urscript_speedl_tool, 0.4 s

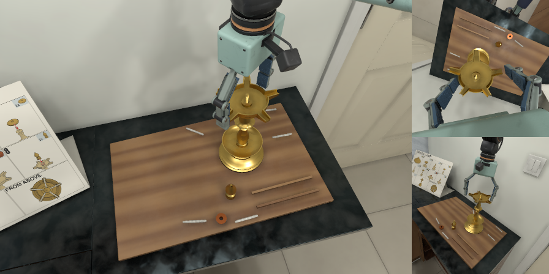R 55 427 362, 0 100 1, -64 0 -77, 124. Base. Camera 657, -4 83 55, 100 5 0

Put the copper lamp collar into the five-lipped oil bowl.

speedl(in_tool([0.008, 0.021, -0.085, -0.01, 0.00, -0.09]), a=5)
rq_move(25)
set_base([0.000, 0.000, 0.000])
